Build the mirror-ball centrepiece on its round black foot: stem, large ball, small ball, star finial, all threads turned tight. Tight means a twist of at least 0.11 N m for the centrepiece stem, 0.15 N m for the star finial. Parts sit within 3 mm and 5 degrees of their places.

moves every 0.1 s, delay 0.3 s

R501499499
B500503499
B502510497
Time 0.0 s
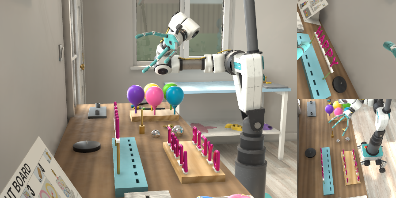C511 R503520626434540437427484567175t500404700i583548700m417548700e523538741

B504519495
B505530493
B506539490
B508547487
B510553486
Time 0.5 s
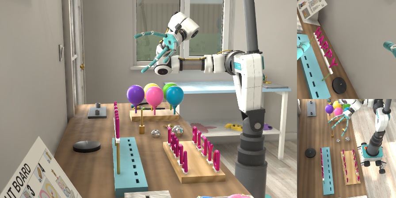C511 R501520623433539437428484567175t500404700i583548700m417548700e522538738

B511558485
B512561483
B512564482
B512565482
B512566483
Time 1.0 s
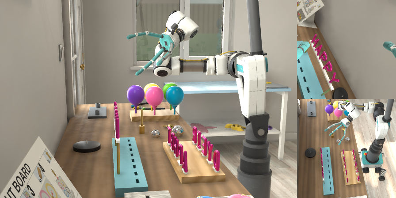C511 R494520600430540441431484571175t500404700i583548700m417548700e521538715

B512565483
B512562483
B511557485
B509551487
B508544488
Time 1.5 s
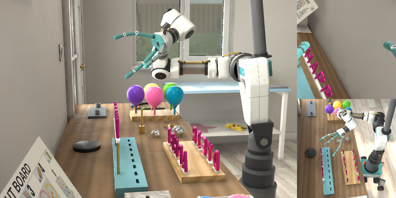C511 R483520573426540446436484575175t500404700i583548700m417548700e519538688

B507536490
B505527492
B503518495
B502509498
hold
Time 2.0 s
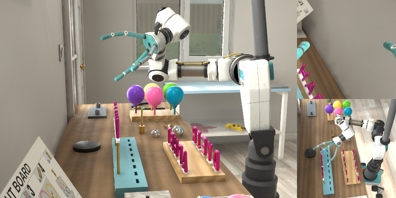C511 R475520555423540450440484578175t500404700i583548700m417548700e515538668

hold
R502499501
hold
hold
hold
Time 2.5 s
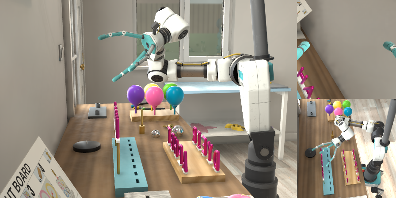C511 R473520554423540450441484579175t500404700i583548700m417548700e515538664

hold
hold
hold
R504498515507500499500t500501500i499500500m501500500
R508498533514499498500t500507500i494497500m506497500
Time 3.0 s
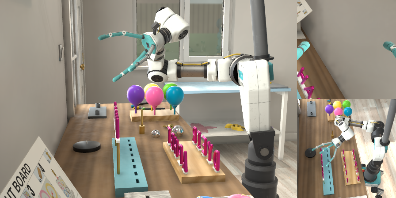C511 R474520553423540450440484579175t500404700i583548700m417548700e514538664

R511498553521498496500t500512500i490494500m510494500
R513501565525497494500t500511500i490494500m510494500e514478541
R514505572527495493500t500511500i491494500m509494500e520476547
R514509574528494491500t500511500i491495500m509495500e526472554
R514512574527493490500t500511500i491495500m509495500e533468558
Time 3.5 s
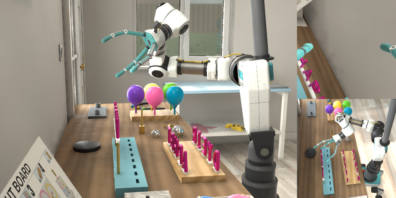C511 R476521565425549456439473575160t500414700i575543700m425543700e516534669

R513515574526492489500t500511500i491495500m509495500e535475555
R513520572525490488500t500511500i490495500m510495500e539479554
R512524571524489487500t500511500i490495500m509495500e538489549
R511528570522488486500t500511500i490494500m510494500e541491547
R510531569520488485500t500511500i490494500m510494500e540497543
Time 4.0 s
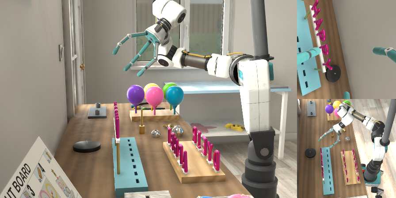C511 R481527597435571472429457555126t500432700i561535700m439535700e526522690

R510535567518487484500t500511500i490494500m510494500e536507538
R509538566517486483500t500512500i490494500m510494500e536505534
R509541564515485483500t500512500i490494500m510494500e534509530
R508543563514485483500t500512500i490494500m510494500
R508546562512485482500t500512500i490494500m510494500
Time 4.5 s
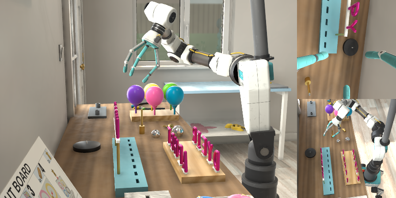C511 R486539624453587485414458531093t500448700i546527700m454527700e542519709

R507549560510485481500t500505500i490494500m511494500
R507550558508485481500t500506500i495497500m505497500
R507549554507485482500t500501500i499499500m501499500e521516515
R506543546505487485500t500510498i490494497m509495497e519506512
R504534536503490488500t500501500i498499500m502499500
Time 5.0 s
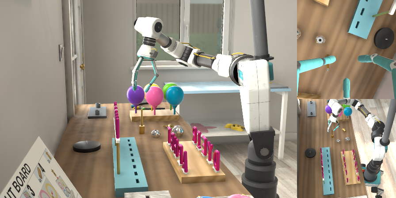C511 R491561654481598496402481503054t500466700i529517700m471517700e554525720

R503520522502493492500t500507498i491495498m509495498
Rt500497501i504502501m497502501
hold
R501500499i505503501
hold
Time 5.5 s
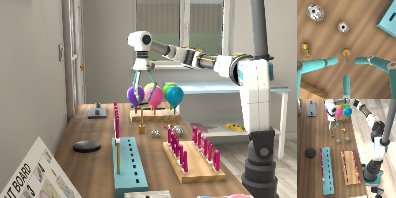C511 R494576671500600499401500487038t500474698i522512698m478513698e560529724

hold
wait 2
R501497497
hold
R501497497
hold
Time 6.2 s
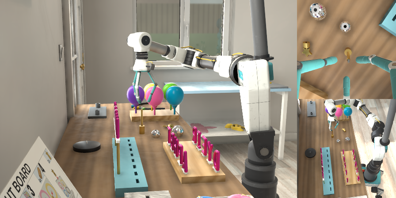C511 R494577671500600500401500486047t500470700i526515699m474515699e560529724

hold
R500512498
R499526498
R499540498
R499546498
R500548498
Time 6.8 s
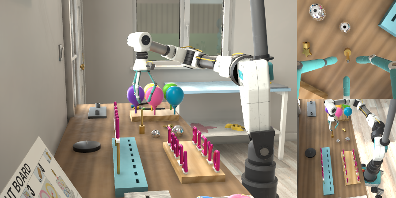C511 R494577671500600500401500486047t500470700i526515699m474515699e560529724

R500549498
R501549499
R501548499
R501543499
R501535499
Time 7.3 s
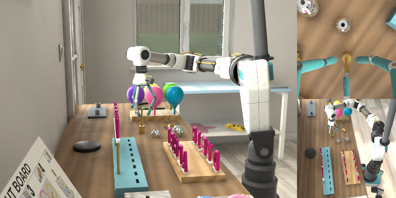C511 R493595670501600500401501486047t500470700i526515699m474515699e561536725

R501522499
hold
hold
hold
hold
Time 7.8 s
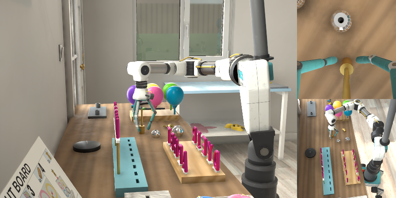C511 R493612670501600500401501486047t500470700i526515699m474515699e562542725

Rt500503500i498499500m502499500
R501498498t500509500i493496500m507496500
Rt500513500i490494500m510494500
R501495498t500511500i490494500m510494500
R499480498i496498500m504498500e499491500
R496464495t500501499i500501500m499500500
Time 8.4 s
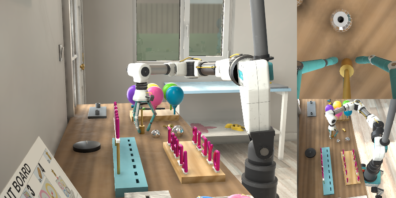C511 R493613670500600500401500486041t500474700i524514699m476514699e563543725

R484451484500501500500t500506498i494496498m506496498
R471450470500502500500t500510496i487492495m514492495
R457462457t500514495i483490493m518490493
R448477448501502500500t500511496i487493495m514492495
R445488446501502500500t500492503i507504504m492504504
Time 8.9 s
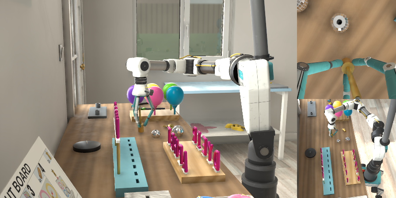C511 R492604669500600500401500486023t500484699i516510699m483509699e560539724

R459494459t500491504
R478497476500501501500
Ri503502501
hold
hold
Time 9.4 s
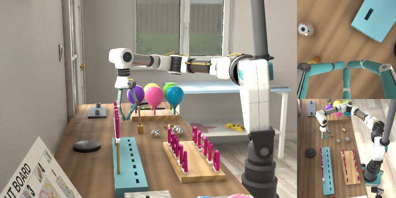C511 R472594650501600500401501489011t500487698i510506698m490506698e538535707

R501499499500500500500
hold
hold
hold
hold
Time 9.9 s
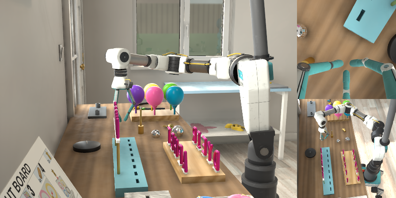C511 R470594648500600500401500489016t500485700i513507699m487507699e537535705

hold
hold
hold
hold
hold
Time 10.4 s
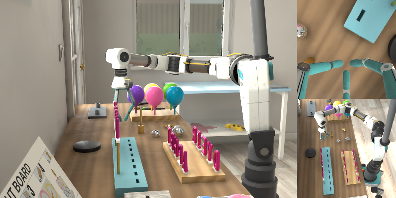C511 R470594648500600500401500489016t500485700i513507699m487507699e537535705

hold
hold
R505484503t500495500i504502500m496503500
R511468509500499500500t500490500i509505500m491506500
R522454520t500485500i513508500m487508500
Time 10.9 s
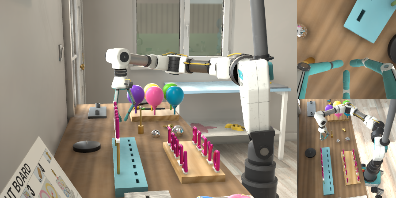C511 R470594648500600500401500489016t500485700i513507699m487507699e537535705

R532451531500498501500i510506500e529477527
R541461541e541478535
R546473545t500499500e550485539
R543485541
R536493533
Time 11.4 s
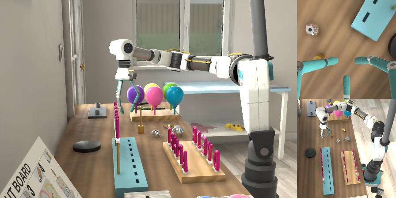C511 R474585652500600500401500488042t500472700i523513699m477514699e541530710

R522497520
R511498509
hold
hold
hold
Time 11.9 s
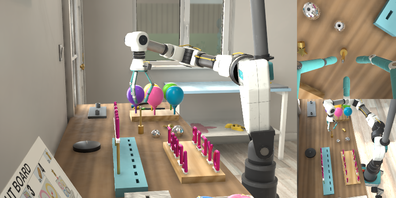C511 R491576670499600500401499487048t500469700i526515699m473515699e558527723

hold
hold
R501499500
hold
hold
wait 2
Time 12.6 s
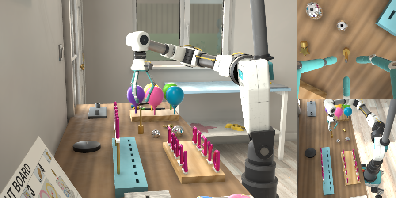C511 R492576670500600500401500487048t500469700i527515699m473515699e559527723

R501512499
R502526499
R502539499
R502545499
R501548498
R501549498500500500500
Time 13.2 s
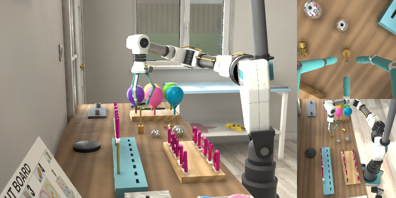C511 R492581671500600500401500487048t500469700i527515699m473515699e560528724

R501549499
R501548499e504515502
R502542499
R501534499
R501521499
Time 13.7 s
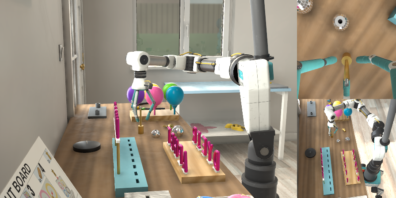C511 R492601671500600500401500487048t500469700i527515699m473515699e561536725

R501510499
R501503499
hold
hold
hold
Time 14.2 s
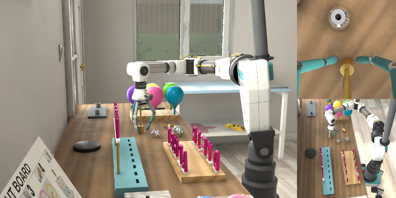C511 R492612671500600500401500487048t500469700i527515699m473515699e562540725

Rt500506500i496497500m504497500
Rt500512500i491495500m509494500
Rt500512500i490494500m510494500
Rt500506500i490495500m510495500
Rt500505500i496498500m504498500
Rt500502500i499500500m501500500
Rt500507497i494496497m507496497
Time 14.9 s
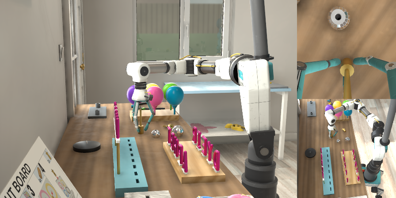C511 R492613671500600500401500487029t500480700i519511699m481510699e562540725

Rt500511496i486491495m514492495
Rt500514495i482489493m518489493
hold
Rt500508498i489494496m512493496
hold
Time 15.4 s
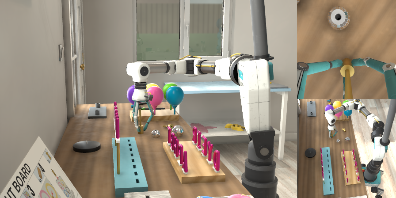C511 R492613671500600500401500487022t500484699i516509699m485509699e562540725

R498490496
R492475490
R479466478500501500500
R464468463
R450476450500502500500t500510497i487494495m513492495
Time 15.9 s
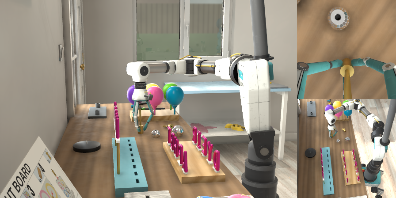C511 R491611670500600500401500487022t500484699i516509699m485509699e562540725

R443485442t500511496i485493494m515491494
R440490439501502500500t500513496i483491494m517490493
R440493438501502501500i484491494
R440494438500502501500t500512496
R440495439500502501500
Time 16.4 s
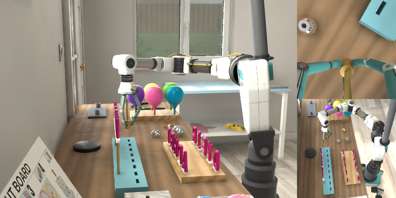C511 R474602654501600500401501489021t500484699i515509699m484509699e544537713

R440495440500502501500
R441497440500502501500
R447501446500502502500
R457507455500502502500
R471509470
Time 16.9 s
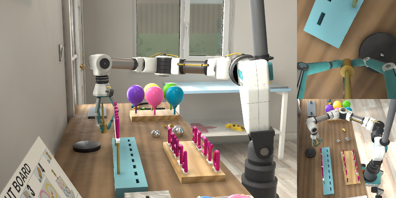C511 R449600629502600500400502492021t500484699i515509699m485509699e522535684

R485506484
hold
hold
hold
R501499499
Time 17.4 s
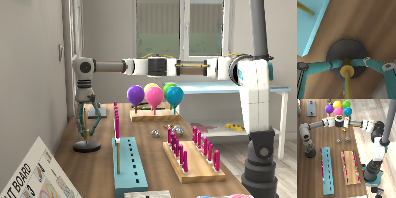C511 R434602615501600500400501494021t500484699i515509699m485509699e513534658

hold
R502500499
R502501499
R502502499
R502504499
R502504499
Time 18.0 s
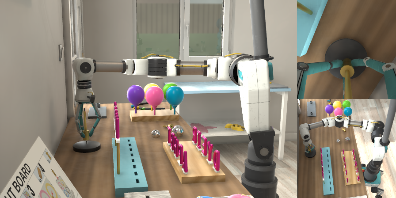C511 R434603614500600500400500494021t500484699i515509699m485509699e513534658

R502505499
R501505499t500511497i483492494m518490493
R501505499
R501505499
R501505499
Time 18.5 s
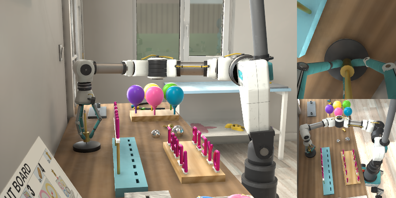C511 R434605615500600500400500494021t500484699i515509699m485509699e513535658

hold
R501499499
hold
hold
hold
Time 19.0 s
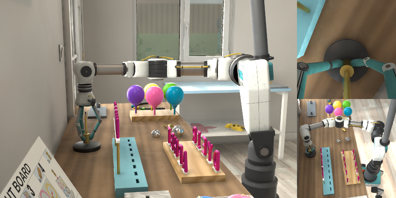C511 R434606615500600500400500494021t500484699i515509699m485508699e513536658

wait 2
R501499499500502500500
R501499499500505500500t500514495i481491493m521490491
R501499499500513500500i481490492m522489491
R501499498500524500500
R501499498500542500500i480491492
R501499498500559500500
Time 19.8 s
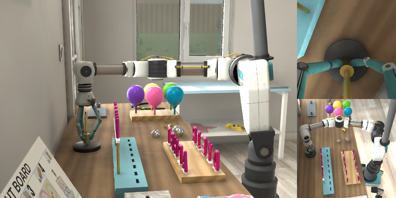C511 R434606615500600500400500496021t500484699i515509699m485508699e513536658

R501499498501570500500
R502499498501576500500
R501499498500578500500
R501499499500578500500
R501499499500578500500
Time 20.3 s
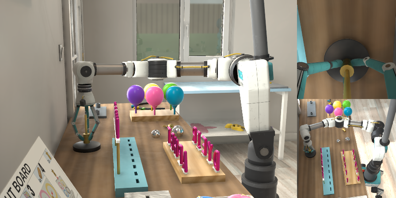C511 R434606615500600500415500553021t500484699i515508699m485509699e513536658

R501499499500578500500i478492492m520487491
R502499499501578500500
R502499499501576500500
R502499498500562500500
R502499498500547500500
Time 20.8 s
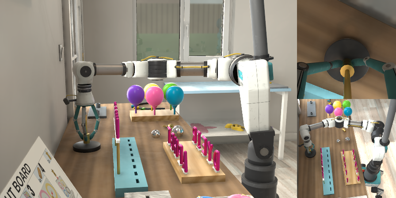C511 R434606614500600500509500600021t500485698i516509699m486509699e513536657

R502499498500534500500
R502499498500529500500
R502498499500500500500
hold
hold
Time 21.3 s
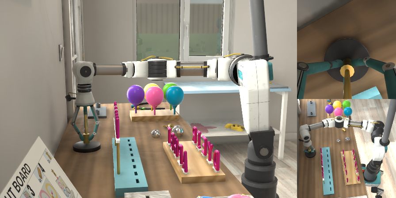C511 R434607614500600500579500561021t500484699i516509699m486509699e513536657

hold
hold
hold
R502498498500501500500
R502498498500504500500
